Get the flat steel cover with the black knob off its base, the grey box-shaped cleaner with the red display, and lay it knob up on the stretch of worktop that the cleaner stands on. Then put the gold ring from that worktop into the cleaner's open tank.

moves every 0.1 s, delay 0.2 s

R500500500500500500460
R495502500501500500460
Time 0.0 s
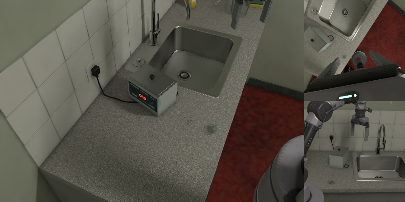C548 R586636464500600500594500534110e614573389

R488506500501500501460
R477512500502499501500
R466518500503498501500
R457521500504498502460
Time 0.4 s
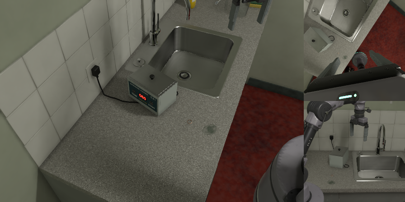C548 R581639464499600501594500534089e612574389

R453523499504499502476
R452524499504499502500
R451524500505499503500
R450524500505498503500
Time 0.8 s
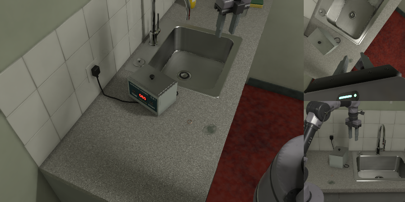C548 R562649463498600506593499536046e603577390

R450524499504498503500
R450524500504498503500
R450525500504499503500
R451525500504499502500
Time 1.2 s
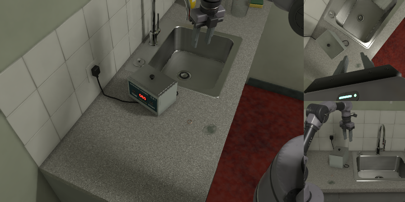C548 R543658463495599511592500538046e595582391

R451524500505498502500
R450525500505498503500
R451527500504498503500
R455530501504499503500
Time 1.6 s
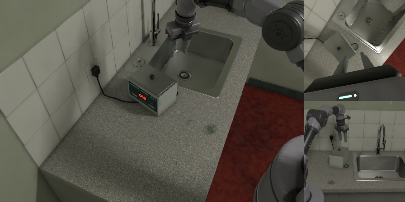C548 R522669463493598517592499540046e583593394

R459533502504499503500
R468531502
R479528503
R489520503
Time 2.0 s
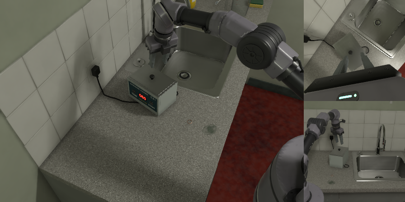C548 R504682463491597521591500541046e571609396

R495511503
R498504502
hold
R500501500
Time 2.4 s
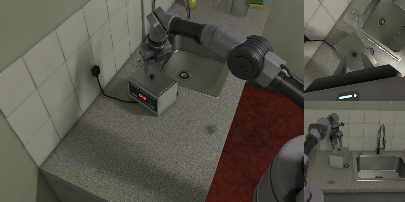C548 R499689464490597522591500542046e567620397

hold
hold
R500501500
R500506501
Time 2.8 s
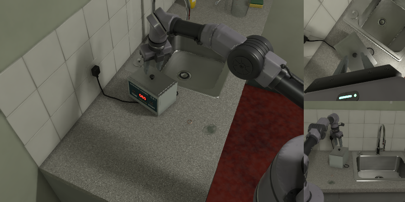C548 R499690463490597522591500542046e567620397

R499513502
R499520503
R499523503
R499519502
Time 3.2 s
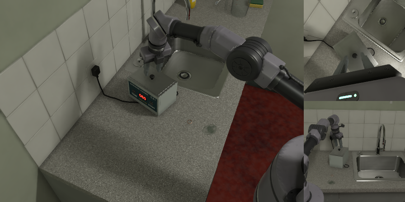C548 R499694464490597522591500542046e567621397

R499513502
hold
R500502500
hold
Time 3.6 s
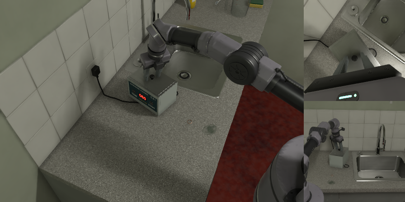C548 R499701465490597522591500542046e566626398

R500500500500500500460
R500500500500500500460
R500500500500500500460
R500499500500500500462
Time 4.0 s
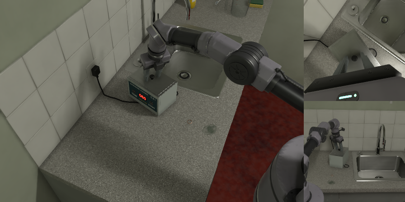C548 R499701465490597522591500542038e566626398

hold
hold
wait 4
R500493498
R499486494
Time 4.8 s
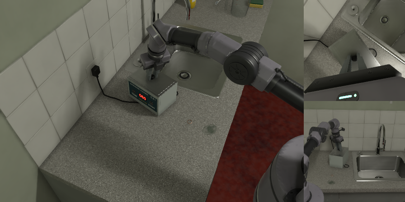C548 R499701465490597522591500542020e566626398

R497482482
R496481468
R494486455
R493494448
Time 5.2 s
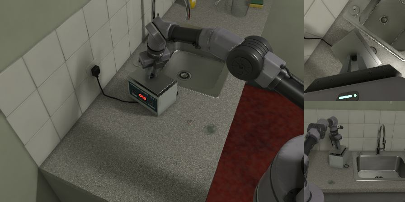C548 R498694458489597523591500542020e567614393

R492502447
R492508447
R493516450
R494526455
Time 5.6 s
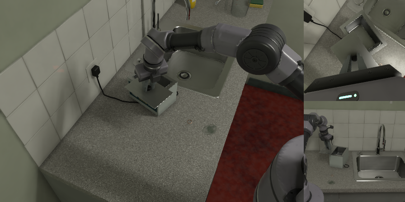C548 R494695435489597523591500541020e566601381

R495537465
R496545475
R498550485
R499550493
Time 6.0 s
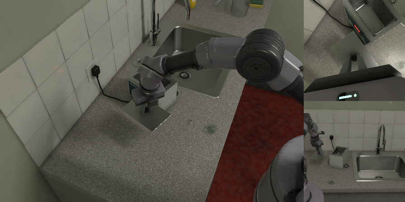C548 R492710419490597522591500541020e562603375

R500543498
R500533500
R500522501
R500514501
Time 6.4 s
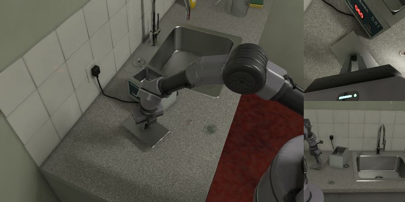C548 R492727417490597522591500541020e557611376

R500506501
hold
hold
R500500500500500500511
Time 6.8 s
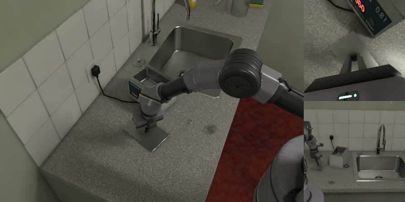C548 R492732417490597522591500542020e556616377

hold
hold
hold
hold
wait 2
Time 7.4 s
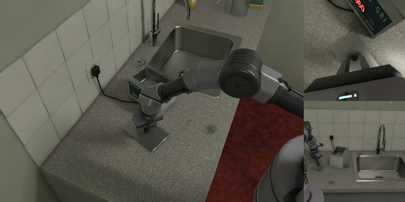C548 R492732417490597522591500542031e556616377

hold
R501493500500500500515
R502486501
R508478502499500499500
R516473504497500498500
R528478507495500498500
R539487510494500497500
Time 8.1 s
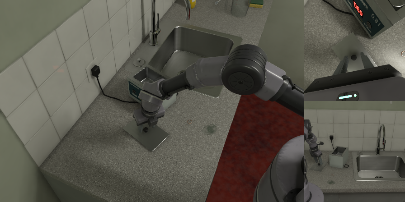C548 R494725418490597521591500542046e559608377

R545496512494500497500
R548501513494500497500
R549504513494500496500
R549505513494500496500
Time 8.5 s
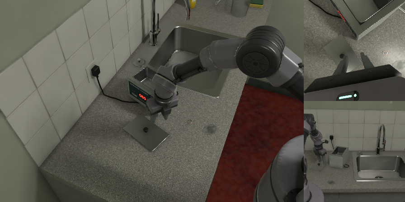C548 R509720421493599514591501542046e566601381

R547506512494500496500
R543507511494500497500
R533509508495500497500
R522510505496500497500
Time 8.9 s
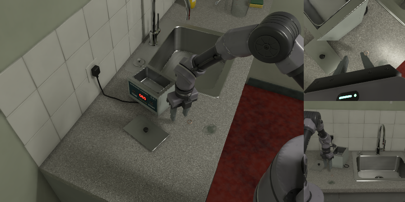C548 R531722428497600504591501542046e576596390

R511508503
R504505501
R501503500
hold
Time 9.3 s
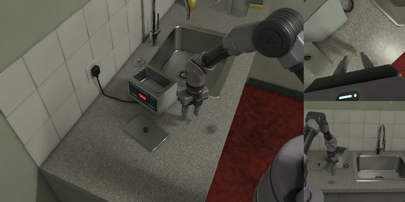C548 R539726430500600500591501542046e578598393

hold
hold
hold
R500505500
R500511500
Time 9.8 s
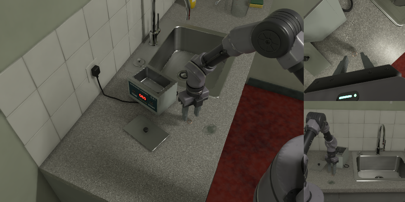C548 R540726430500600500591500542046e578598394

R500515500
R501517500
R501515499
R500510500
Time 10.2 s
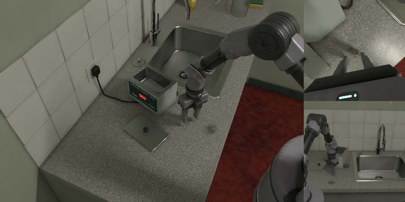C548 R540731430500600500591500542046e577601395

hold
R500501500
hold
R500500500500500500460
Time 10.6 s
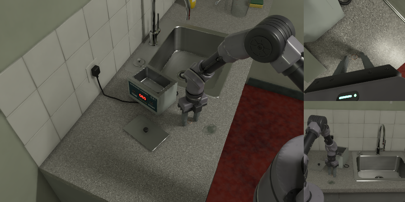C548 R540735430500600500591500542046e575604396

R499500500500500500460
R499500500500500500460
R500500500
R500500500500500500475
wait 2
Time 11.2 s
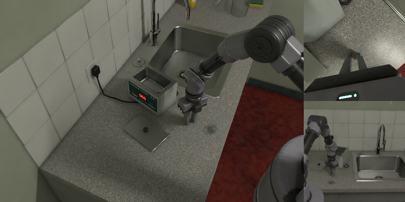C548 R540735430500600500591500542021e575604396

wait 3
R500493500
R500485501
R498474502500499500500
R495464504500497500500
R491457508500495500500
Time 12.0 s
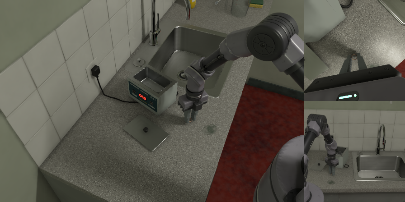C548 R539729430500600500590500543021e577600394

R486455511500494500500
R481456515501493500500
R477458519501493500500
R474461522501493500500
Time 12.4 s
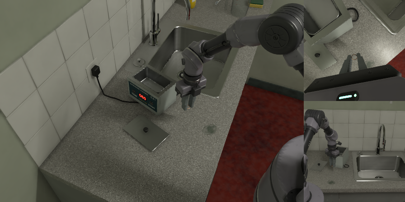C548 R534709435499600501586500550021e580592391

R471465524501493500500
R468469526501493501500
R467474528501494501500
R469486527501495501500
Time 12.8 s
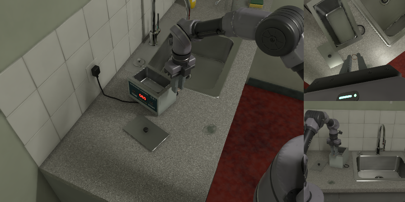C548 R523695443499600502581500558021e579595391

R473500523501496501500
R479519518
R485534513
R491545509
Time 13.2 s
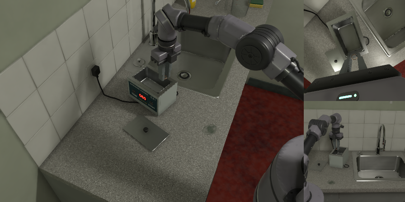C548 R510693454498600502577500564021e570617399

R495549505
R498543502
R499534501
R499524501
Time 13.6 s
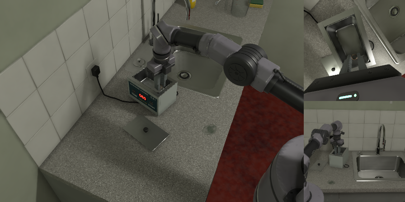C548 R508711456498600503577500564021e567631401

R499514501
R500507500500499500500
hold
hold
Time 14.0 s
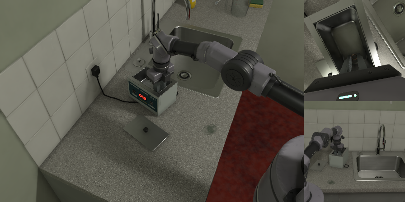C548 R507718456498600503577500564021e567636401

hold
R500500500500500500510
R500500500500500500508
hold
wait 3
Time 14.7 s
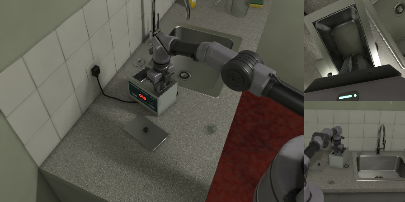C548 R507718456498600503577500564030e567636401

R500497500
R500490500
R500479500
R501468500
R501461499
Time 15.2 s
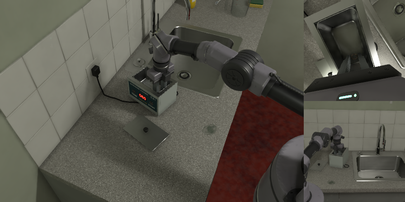C548 R507715456498600503577500564029e567633401

R501455499
R501454499500500500517
R501457499
R501465499e497513503
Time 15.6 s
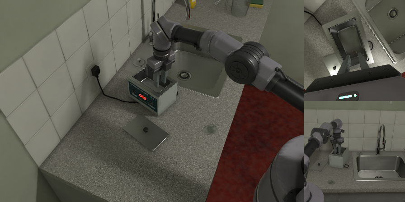C548 R507697456497600503577500564029e568625400

R501476498e496516503
R501488498499501500500e499510501
R502496498
hold
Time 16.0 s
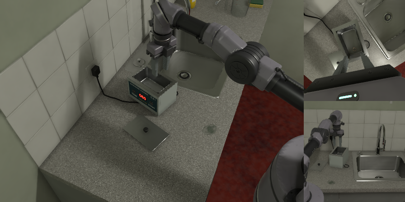C548 R507684456497600503577500564046e568629401

hold
hold
hold
R500500500
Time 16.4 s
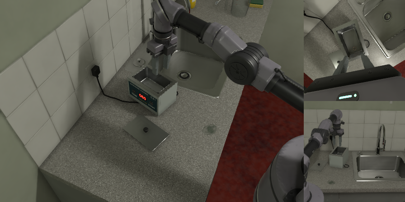C548 R508683456497600502577501564046e568628401

hold
hold
hold
hold
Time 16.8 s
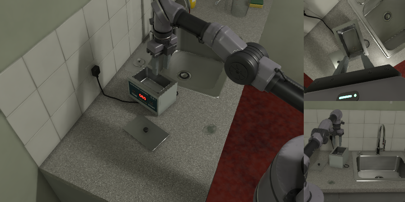C548 R508683456497600502577501564046e568628401

hold
hold
hold
hold
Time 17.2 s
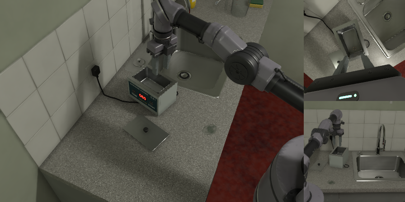C548 R508683456497600503577501564046e568628401

done
